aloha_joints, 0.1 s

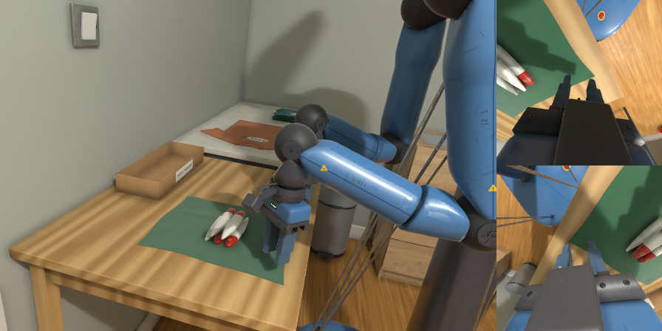R joints -48 -8 120 0 -112 -90, 278 3 824, 0 0 -100, 67 74 0, 33. L joints 2 -26 134 1 -108 -132, 270 222 824, 2 -1 -100, -77 64 -2, 33. Torso joints 660. Base. Camera 170 798 1220, 28 -89 -36, -94 -33 11
[0.043, -0.454, 2.346, 0.009, -1.877, -2.305, 0.35, -0.836, -0.139, 2.100, -0.002, -1.958, -1.572, 0.35, 0.660, 0.000, 0.000, 0.000]

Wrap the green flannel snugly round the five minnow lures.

[0.052, -0.456, 2.345, -0.002, -1.889, -2.348, 0.35, -0.836, -0.139, 2.100, -0.002, -1.958, -1.573, 0.35, 0.660, 0.000, 0.000, 0.000]
